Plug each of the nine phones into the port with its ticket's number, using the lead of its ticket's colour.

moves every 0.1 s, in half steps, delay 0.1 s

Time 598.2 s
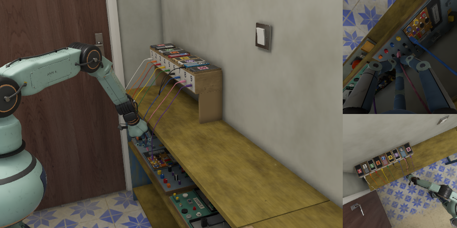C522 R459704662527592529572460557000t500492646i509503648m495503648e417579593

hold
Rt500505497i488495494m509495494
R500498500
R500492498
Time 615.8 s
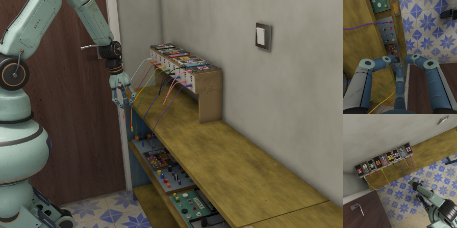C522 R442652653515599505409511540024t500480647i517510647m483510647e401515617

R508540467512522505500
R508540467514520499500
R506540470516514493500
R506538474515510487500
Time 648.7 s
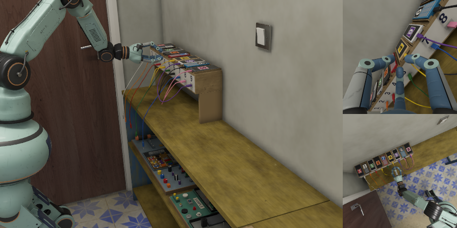C522 R480607703595517525484598493024t500480646i517510646m482510647e395527640

B501525500
B501529500
B501533500
B501534500
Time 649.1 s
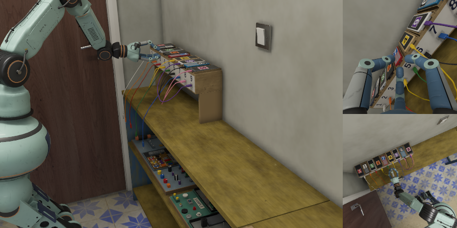C522 R476607713595517525484598493024t500480646i517510646m482510647e391527651

B501535500
B501534500
B501531500
B501528500
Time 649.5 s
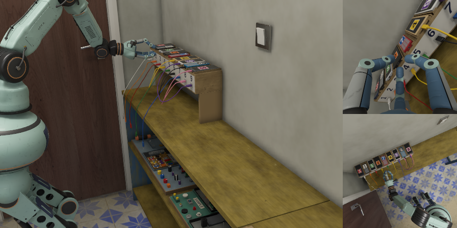C522 R470607727595517525484598493024t500480646i517510646m482510647e385527665

B501523500
B501518500
B501512500
hold
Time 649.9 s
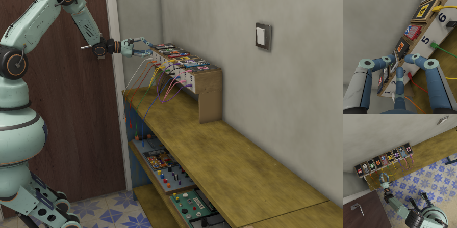C522 R466607736595517525484598493024t500480646i517510646m482510647e382527672

hold
hold
R490500497498500502500 B500501500
R478500493496500506500
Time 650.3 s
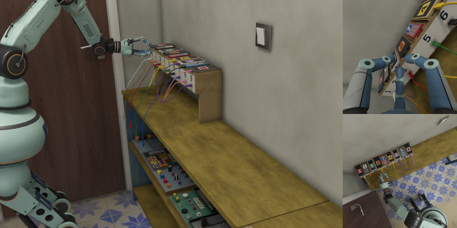C522 R466607736595518525484598493024t500480646i517510646m482510647e381527672

R463500486495500512500
R450502477493500516500
R442504470491500523500
R435510462492502529500
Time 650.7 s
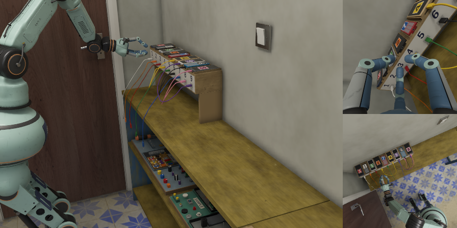C522 R457608733593528524474596489024t500480646i517510646m482510647e376519668

R439516456492504533500
R449524451494506534500
R461530449498510534500
R466534448498512536500
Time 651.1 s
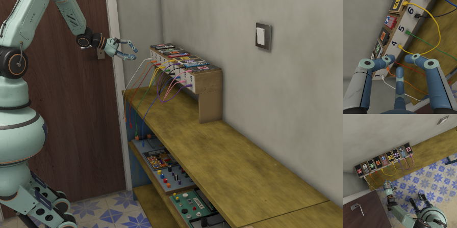C522 R444612723584550520452587486024t500480646i517510646m482510647e371511660

R470536446498510536500
R472538444500510536500
R472538444500512536500
R474538446498512536500
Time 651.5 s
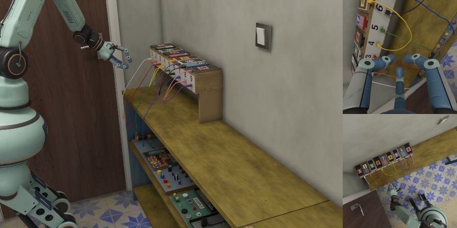C522 R437621711570570514430571491024t500480646i517510646m482510647e371507654

R474536448498510534500
R475536450500512534500
R481536453500514532500
R487538455500516530500
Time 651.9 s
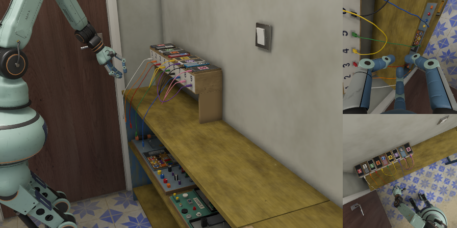C522 R431629699551586508414551498024t500480646i517510646m482510647e372505649

R493540458502518528500
R499540462502522526500
R506542464504524524500
R510546465503528522500
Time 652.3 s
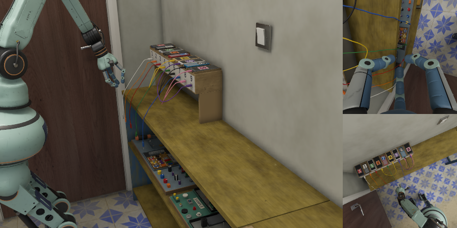C522 R430638691534594504407533512024t500480646i517510646m482510647e378508649

R512546465505530522500
R512546465507530522500
R510546465509528517500
R510544465509526513500
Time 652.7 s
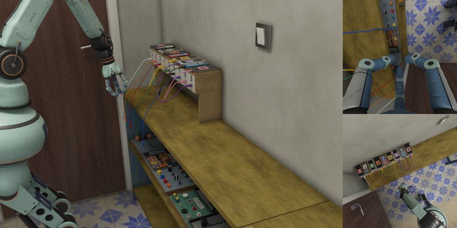C522 R432648683519598503408517534024t500480646i517510646m482510647e386513649

R510544465513524509500
R510544467514522503500
R508542467516518495500
R506542470517514489500
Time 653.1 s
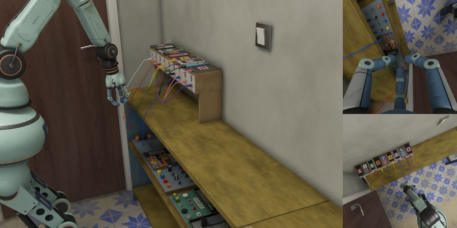C522 R434658676516598509414509551024t500480646i517510646m482510647e394518647

R506538476517510485500
R511538479513510481500
R515542485509512479500
R518546493505512482500
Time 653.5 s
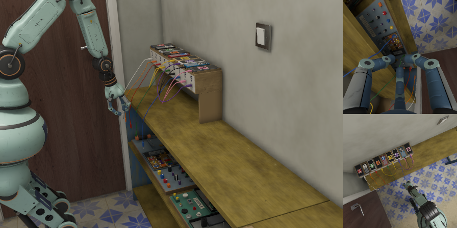C522 R436666671529594518420513559024t500480646i517510646m482510647e400524648

R518550501503510484500
R520556507501508486500
R521560509499506490500
R519560509499504492500
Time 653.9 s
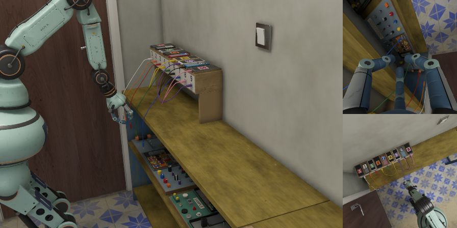C522 R440678671540590517426520564024t500480646i517510646m482510647e407536654

R513552507
R510542505
R508528503
R504520502
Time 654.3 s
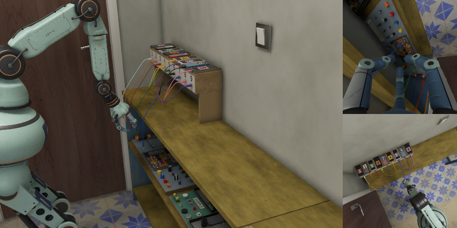C522 R443688672542589516428523565024t500480646i517510646m482510647e411545657

hold
R500502500
hold
hold
hold
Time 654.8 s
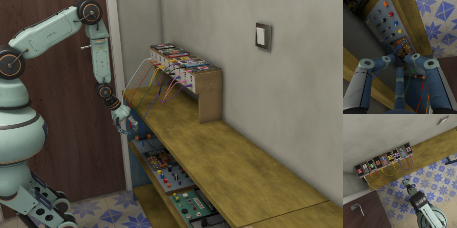C522 R444690673542589516428523565024t500480646i517510646m482510647e412547657

R502506500
R506514500
R510524501500500498500
R516534501
R518540501
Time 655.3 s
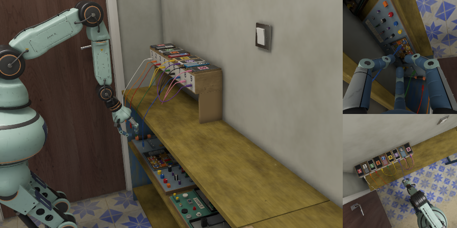C522 R445694673543589516428523565024t500480646i517510646m482510647e414552658

R520540501500502498500
R520534503
R520528503500500498500
R520518505
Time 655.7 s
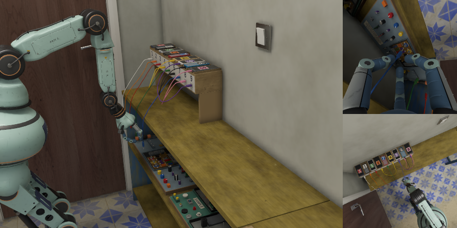C522 R450702673544588516429524566024t500480646i517510646m482510647e416560658

R518510507
R514504507
R510502503
hold
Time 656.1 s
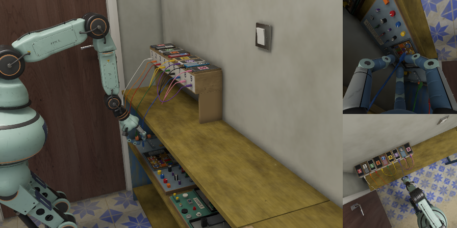C522 R453704674544588516428524566024t500480646i517510646m482510647e417562658

hold
hold
Rt500504500i496498500m504498500
hold
Rt500505500i496498500m504498500
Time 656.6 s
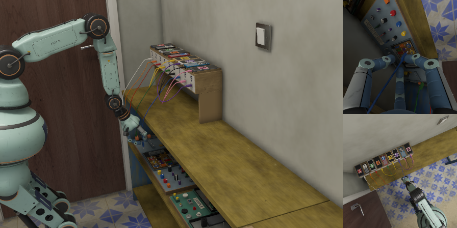C522 R454704674544588516429524566021t500482646i516509646m484509647e417562658

Rt500504500i496498500m504497500
Rt500504500i496498500m504497500
Rt500504500i496497500m505497500
Rt500504500i496497500m505498500
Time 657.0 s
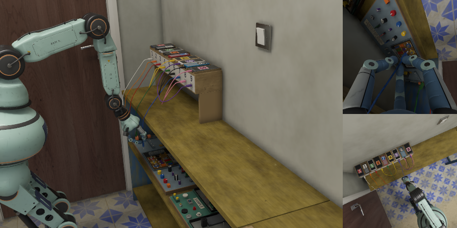C522 R454704674544588516429524566010t500487646i511507647m489506647e417562658

Rt500504500i496497500m505497500
Rt500505500i495498500m505497500
Rt500505500i495497499m505497499
Rt500506500i499500499m507497499
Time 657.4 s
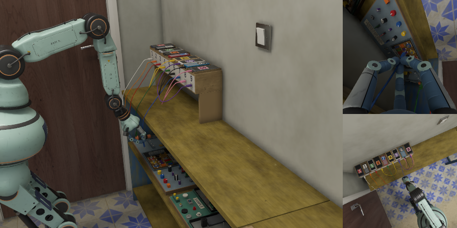C522 R454704674544588516429524566002t500491647i508504648m492504648e417561658

Rt500507499m503499498
Rt500506497i493496497m508495496
Rt500506496i492495497m509494495
hold
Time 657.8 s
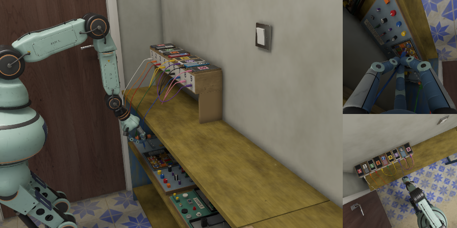C522 R454704674544588516429524566000t500493648i507504647m492506649e417561658

hold
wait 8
R500502500
hold
hold
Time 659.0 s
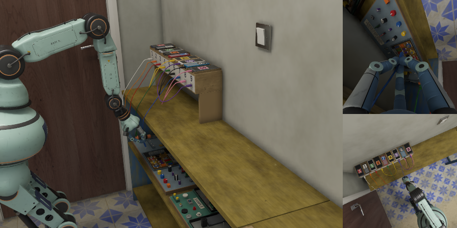C522 R454704674544588516429524566000t500492648i506503647m492504649e417562658

hold
R500498498t500509496i491496496m512493494
R500496498i490495495m512493493
R498492498
R496486498t500510495
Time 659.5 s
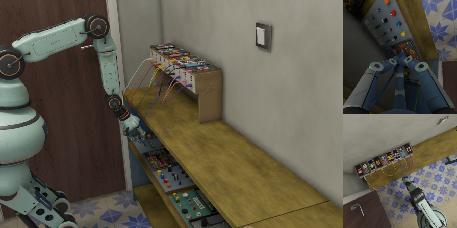C522 R453703674544588516429524566000t500492648i506502647m492504649e417561658

R494480498
R494476498
R496484498
hold
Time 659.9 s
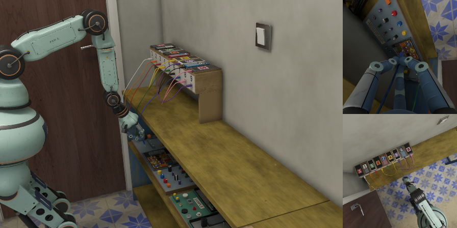C522 R452699674544588516429524566000t500492648i506502647m492504649e416557657

hold
hold
R496492500502504500500
R492482499504508502500
R486468495506512502500
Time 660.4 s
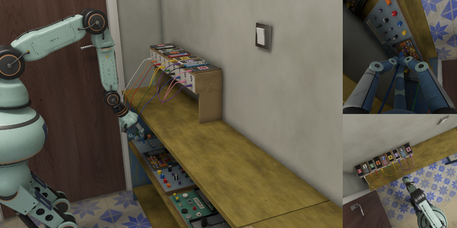C522 R452698674545588516430523567000t500492648i506502647m492504649e415555657

R479454491508518501500
R473440492514526501500
R471432492520534501500
R472428496524540502500
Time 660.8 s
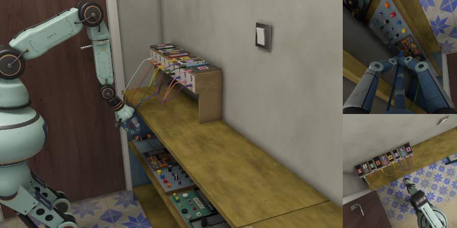C522 R447687672546587516441516579000t500492648i506502647m492504649e410543656

R474426500528542502500
R476426506532546500500
R481428509534548500500
R485432513536550500500
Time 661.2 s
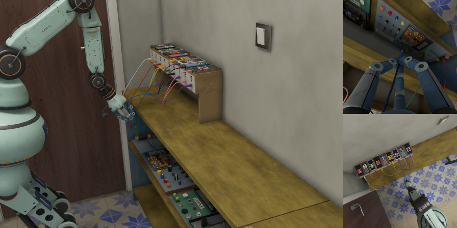C522 R442671672552583519471497596000t500492648i506502647m492504649e402530654

R485434515538550499500
R487434517538550499500
R489434517540548499500
R493438518542546499500
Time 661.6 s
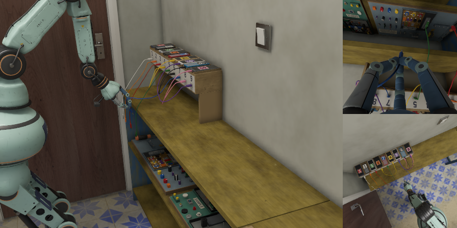C522 R439656676560577520508469595000t500492648i506502647m492504649e392519653

R497440522542544499500
R504442526546544499500
R506446528548542499500
R510446527550540501500
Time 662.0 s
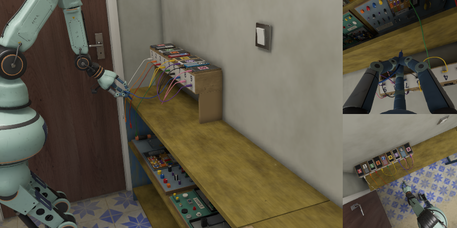C522 R439642681568570523536441572000t500492648i506502647m492504649e385513651

R512446531550538501500
R512448529550536499500
R512448531550538499500
R512450531550538499500
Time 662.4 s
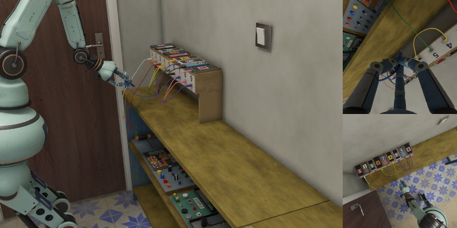C522 R442631687575560527551421533000t500492648i506502647m492504649e379509650

R514450533552538499500i491496495
R518456535552536499500
R523460539552536499500
R529468542552534499500
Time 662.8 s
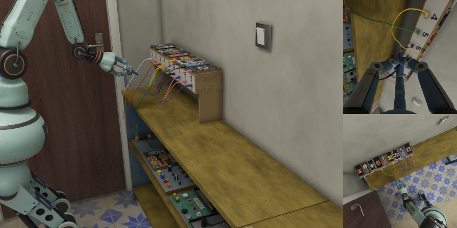C522 R446620695583549525553417486000t500492648i506502647m492504649e376508652

R535476546554534500500
R541484549552530499500
R545488551552530499500
R547492549548526499500
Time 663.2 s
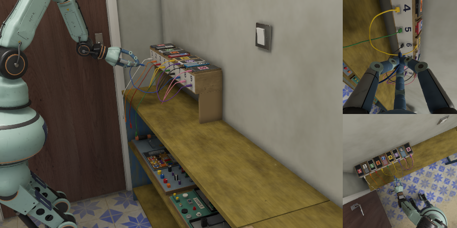C522 R454615705589540521544431443000t500492648i506502647m493504649e378513658

R547494545540522499500
R547498537530516498500
R544500531522512499500
R544504523512506499500
